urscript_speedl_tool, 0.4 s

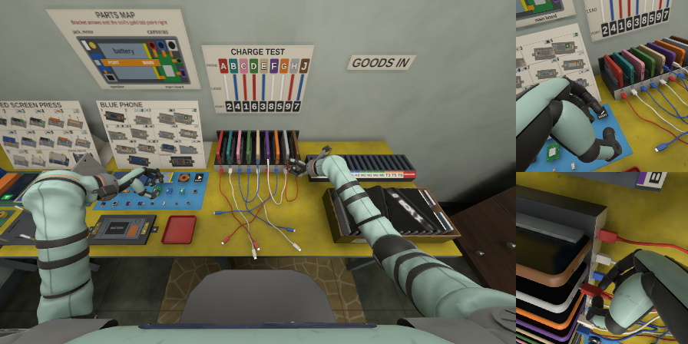R 120 553 479, -82 5 57, 1 100 -7, 4, tips 13 27 91, 15 49 92, 6 38 53. L -285 430 279, 57 82 3, 5 0 -100, 14, tips 14 -21 91, 14 -58 91, 6 -37 62. Base. Head 0 49. Camera 1443, 0 79 62, 100 0 0

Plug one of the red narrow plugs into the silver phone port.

speedl(in_tool([-0.020, 0.003, -0.010, 0.04, -0.01, -0.03]), a=5) # right
rq_move(224) # right
set_thumb([0.000, -0.008, 0.000]) # right
set_index([-0.001, 0.011, 0.000]) # right
set_middle([0.000, -0.001, 0.005]) # right
speedl(in_tool([0.000, 0.000, 0.000, 0.00, 0.00, 0.00]), a=5) # left
rq_move(209) # left
set_thumb([0.000, 0.000, 0.000]) # left
set_index([0.000, 0.000, 0.000]) # left
set_middle([0.000, 0.000, 0.000]) # left
set_base([0.000, 0.000, 0.000])
set_head([0.00, 0.00])
